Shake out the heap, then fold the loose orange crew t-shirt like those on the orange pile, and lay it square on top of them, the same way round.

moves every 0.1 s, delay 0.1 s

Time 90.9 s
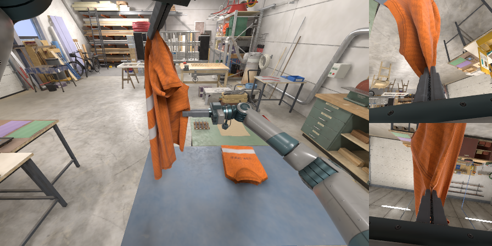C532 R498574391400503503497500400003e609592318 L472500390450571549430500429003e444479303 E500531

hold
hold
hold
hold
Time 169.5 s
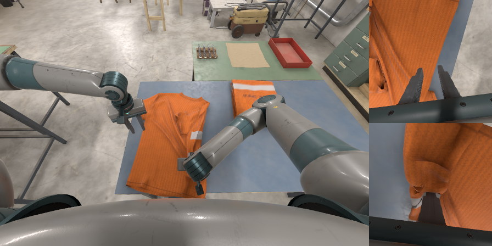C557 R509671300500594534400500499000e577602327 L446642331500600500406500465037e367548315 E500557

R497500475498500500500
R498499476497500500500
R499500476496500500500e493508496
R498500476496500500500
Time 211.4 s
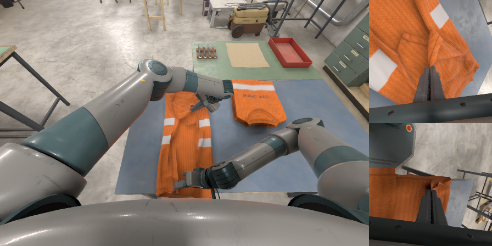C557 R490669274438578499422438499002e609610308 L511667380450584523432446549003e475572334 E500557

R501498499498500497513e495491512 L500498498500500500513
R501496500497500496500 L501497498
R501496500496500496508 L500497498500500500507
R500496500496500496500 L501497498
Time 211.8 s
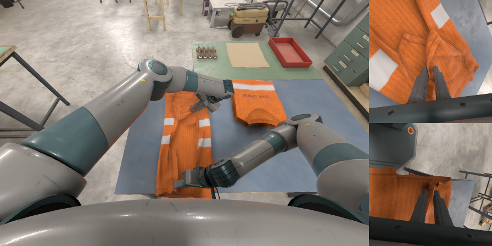C557 R491668275441581497419441502023e607607311 L512667380450584522432446549023e475572334 E500557

R501496499496499496500 L501496497
R504494501494499494500 L504492496499501498500
R507491503492499491503 L507487494497503496504
R509489505491498489500 L509483494496505494500
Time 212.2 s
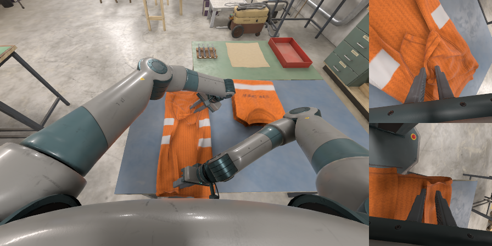C557 R493666275447584491415447505026e604601317 L513664379452585522431448551027e474570335 E500557

R510488505490498488500 L509483493496505493500
R510487505490498488500 L509482493496505493500
R511487506491497489505 L507482494496505493505
R513487517496494489500e487450526 L497483497495506494500
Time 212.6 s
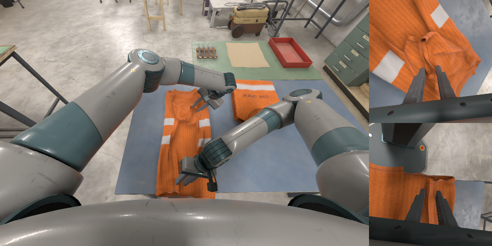C557 R497662277459589479409460508031e599588327 L517658377461590521431456558032e469565338 E500557

R515489530502490489503 L485484501495507494503e468484510
R516489539506488489500 L477485503495508493500
R516490542507487489503 L473485504496508493503
R516489542508487489500 L473485504496508493500
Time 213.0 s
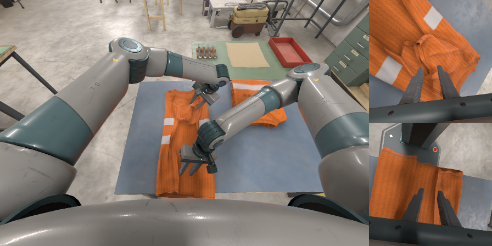C557 R503658290474594479404472495037e594570334 L511653378470593519434465567038e455559341 E500557

R517489542508487490503 L474485504496508494503
R518489542508487490500e488459508 L475485504496508494500
R518489542508487490503e488460507 L475486504496508494503
R517488543508487489500 L474485504496508493500
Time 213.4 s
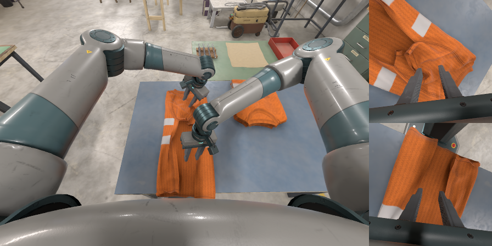C557 R509655305489598485404485477043e590555338 L502648380479596517439474575044e440555343 E500557

R517489543508487490500 L474486504496508493500
R517489546506485493500 L475488505496508495500
R518490548504484497500 L477493505496507497500e474495497
R519491550503483499500 L479495506496506498500
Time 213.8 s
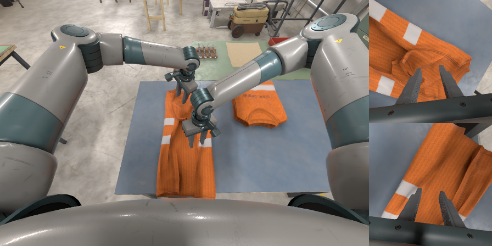C557 R516651322500600491409496459043e591544338 L494644382487598514445482581044e427552342 E500557

R520491549503483501500 L480496506497506498500
R520492550503483501500 L479497506497506498500
R519491550502483501500e515491494 L479497506497506498500
R518491550502482500500e509492496 L478496506497506498500
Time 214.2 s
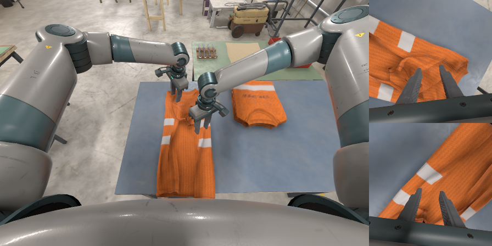C557 R522649340500600494419496441043e597541336 L486644384491599510451486586044e419552341 E500557

R518491550502482500500e507495497 L478496506497506497500
R518491549503482500500e507497497 L478496505497506497500
R518491549503483501500e505500498 L479496506497506498500
R518491549503483501500e505501498 L480496505497506498500
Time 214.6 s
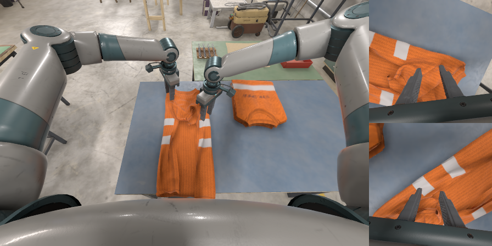C557 R529645358501600496434497425043e600538334 L478642387494600507457491590044e412552339 E500557

R519491550503483501503e501503500 L479495506497506498503
R519491550502482501500 L479496506497506498500
R519491550502482500500 L478497506497506498500
R518491550503482500500 L479497505497506498500
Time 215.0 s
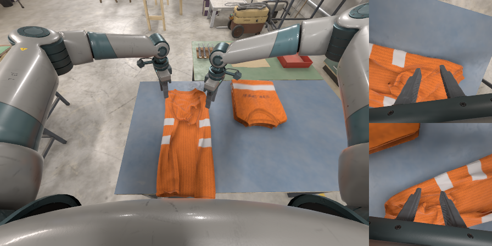C557 R536642376500600498452498412046e601539334 L471641389497600503464496593047e406552337 E500557

R517492547503484501500 L480497505497505498500
R512494532502489500500 L486497503498504498500
hold
R501499502501498500500
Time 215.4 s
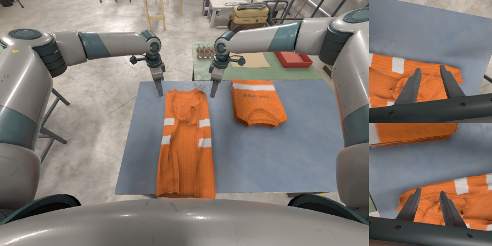C558 R541640389500600499466499406046e599542334 L465640391500600501469499595047e402552336 E500557

R500499499
hold
hold
L500499499
L500499499
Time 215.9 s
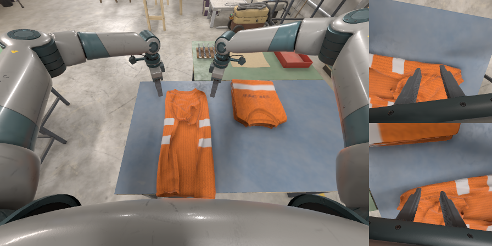C558 R541640389499600500467500406046e600542334 L465640391500600501469499595047e402552336 E500557

L501499499
hold
hold
hold
hold
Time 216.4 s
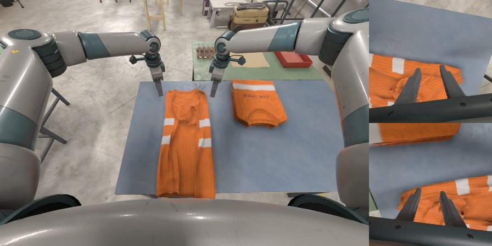C558 R541640389499600500467500406046e600542334 L466640391500600501469499595047e403552336 E500557

hold
R500498499e496500501 L500498499e504500501
Re496502501 Le504502501
Re497505501 Le503504502
Re498508500 Le503508500
Re499509500 Le502509501
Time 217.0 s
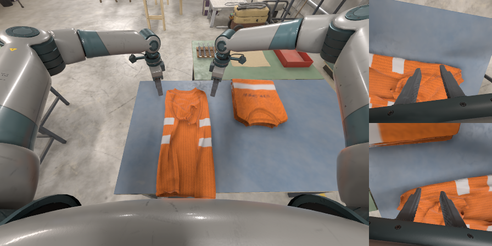C558 R541638389499600500467500406046e600540334 L466638391500600501469499595047e403550336 E500557

Re499510500 Le501510501
Re500510499 Le502510500
Re499512499 Le502512501
Re499513499 Le502513500
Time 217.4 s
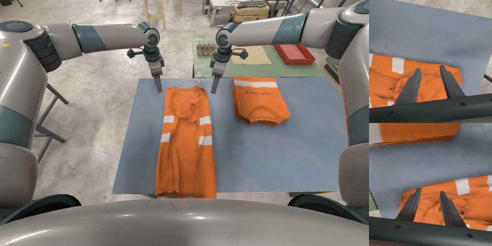C557 R541632389499600500467500406046e601536333 L466632391500600501469499595047e402547336 E500557

Re499514499 Le502513500
Re499514499 Le502513500
Re499514499 Le503513500
Re498514499 Le503513500
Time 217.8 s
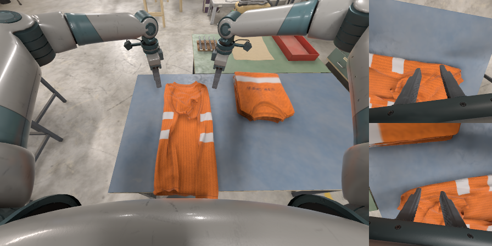C558 R541623389499600500467500406046e601531332 L466623391500600501469499595047e401542336 E500557

Re498514499 Le503514500
Re498515499 Le503514500
Re498514499 Le503514500
Re497514499 Le504513500
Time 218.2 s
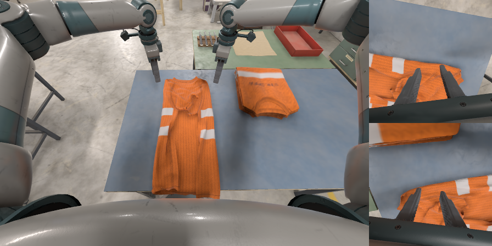C558 R541614389499600500467500406046e602527331 L466614391500600501469499595047e401538335 E500557

Re497514499 Le504513500
Re497513499 Le504512500
Re497511500 L500499499e504510500
R500500499 Le504508501
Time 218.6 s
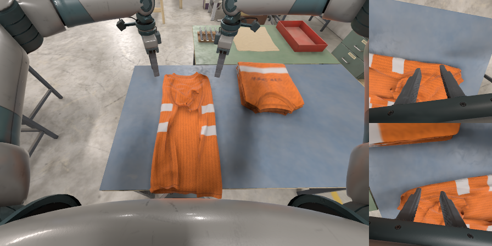C558 R541606389499600500467500406046e602522330 L466605391500600501469499595047e401533335 E500557

R500500499
L500500498
hold
hold
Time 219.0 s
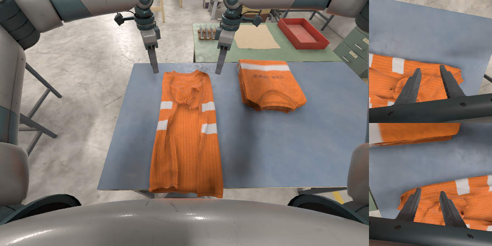C558 R541603389499600500467500406046e602521330 L466603391500600501469499595047e401531334 E500557

hold
R499501501 L500501501
R496506511501501502500 L503506511500500498500
R492513522502501504500 L507513522501500496500
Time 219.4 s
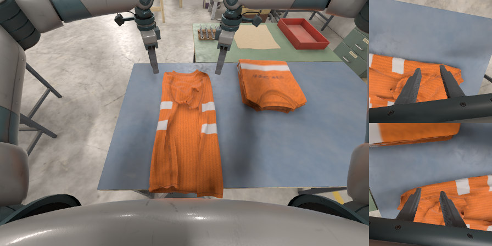C557 R540604390499600500466500406046e601522331 L466604392501600501469499595047e402532335 E500557

R490518530502501505500 L510518530502501494500
R489520533503501506503 L511520533502501494500
R489519534503501506500 L511519534502501493500
R489518533503501506500 L511519533502501493503
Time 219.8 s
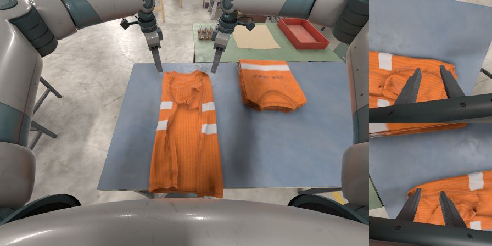C558 R537611402492600503465500406049e596530334 L470611403508600502470501595047e408539338 E500557

R489518533503502506500e476524511 L511519532503501493500
R489519533503502506500e475525510 L510519533503501494500
R489519533504502506500e474526510 L510519533503501494500
R490518531504501506500e473527510 L510517531503501494500
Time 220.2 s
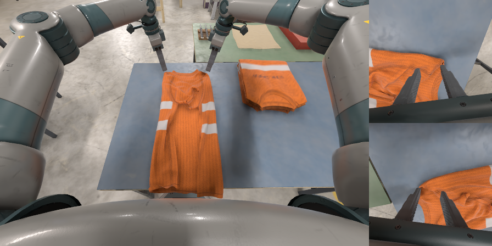C558 R533618414485599505463499407049e588538338 L474618416516599503471501596050e418546341 E500557

R493512521 L507512521
R496504510
hold
hold
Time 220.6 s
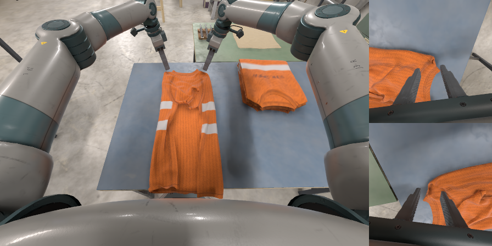C558 R531621420481598508463500407049e584542339 L475621421520598505472501596050e423549341 E500557

hold
R501509498 L500509498500500500497
R501519497500500500497 L500519498500500500495
R502526496 L500526497
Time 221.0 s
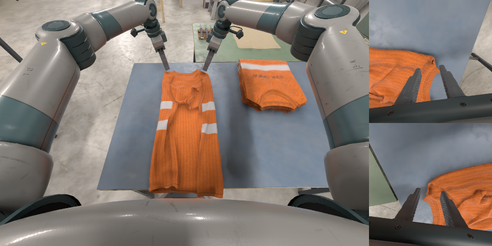C558 R531623420481598508463500407049e584543340 L475624421520598505472501596045e423551342 E500557

R502526496 L499526497e505514499
R501521496 L499520497
R500514497 L499514497
R500511497 L500510497
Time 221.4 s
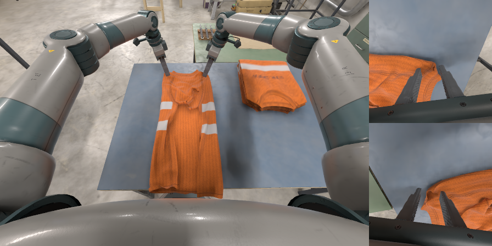C558 R531633419481598508463500407046e584548339 L475633421520598505472501596045e423556341 E500557

R500509499 L500508498
R500509499 L500508499
R500508499 L500508499
R500506498
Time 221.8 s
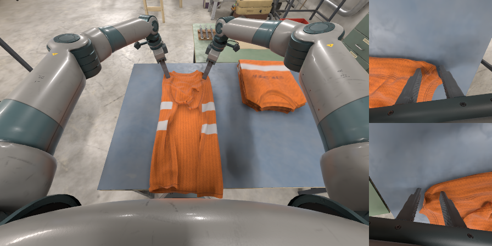C558 R531636419481598508463500407047e584551340 L475636421520598505472501596045e424558341 E500557

R500503498500500500493 L500503498501500500494
R500503498 L501502497
R500503497500500500488 L501502497500500500493
R499503497 L501502496
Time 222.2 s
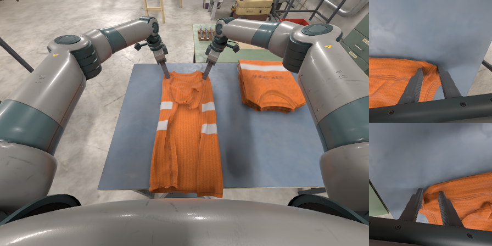C557 R531636419481598507463500407033e584551340 L475636421520598505472500596032e423558342 E500557

R499503496501500500493 L501502496500500500494
R499503495 L501502495
R499503496501500499494 L500502495500500500493
R499503495 L501502495
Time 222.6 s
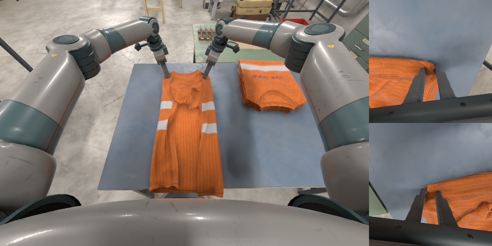C557 R531636418481598508463500407020e585551340 L476636420520598505472500596019e422558341 E500557

R499503495500500500493 L500502495500500500494
R499503495 L501502495
R499503495500500500495 L501502495500500500495
R498503494 L501502495
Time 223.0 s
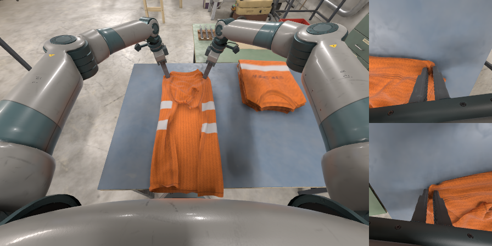C557 R530636417481598508463500407007e586550339 L476636419520598505472500596008e421558341 E500557

R498503494500500500495 L501502495
L501502494
R499503495 L501502494
hold
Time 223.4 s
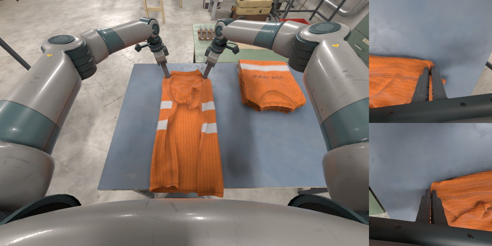C557 R530636416481598508463500407003e587550339 L476636417520598506472500596007e420558341 E500557

hold
hold
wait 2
R500493495 L499493495
R500483493 L499483493
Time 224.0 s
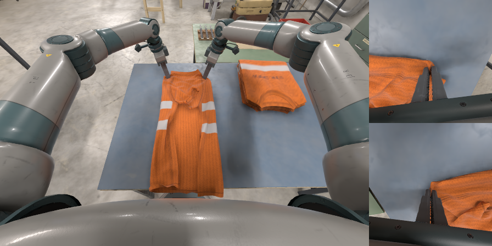C557 R530635415481598508463500407003e588550339 L476636417520598505472500596007e419557341 E500557

R501474492 L499474492500500500495
R501469492e502479499 L499469492e494483499
R501469492e500479500 L499468492e495483499
R501471493e501482499 L499471493e496484501
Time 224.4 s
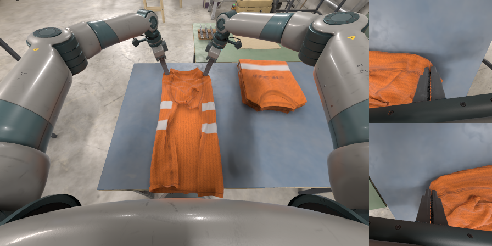C558 R530625413481598508463501407003e591541338 L476625414520598506472500596004e415551340 E500557

R500480495e499491500 L500480495
Re497498501
L500498498
hold
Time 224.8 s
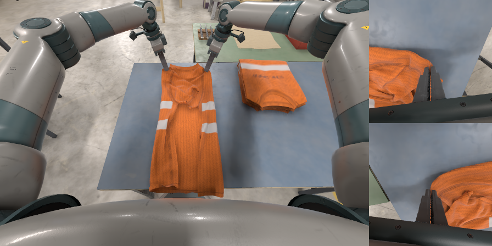C558 R530621412481598508463500407003e592538337 L476621413520598505472501596004e414548340 E500557

R500499498
hold
hold
hold
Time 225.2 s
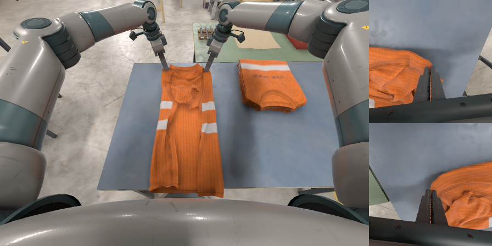C558 R530621411481598508463500407003e592538337 L476621413520598505472501596004e414548340 E500557

hold
R499487493503499500500 L500486492503500500500
R499474486506498500500 L500473485506501500500
R499463481508497500500 L500462480507502500500
R499460479508496501500 L500460478507502500500
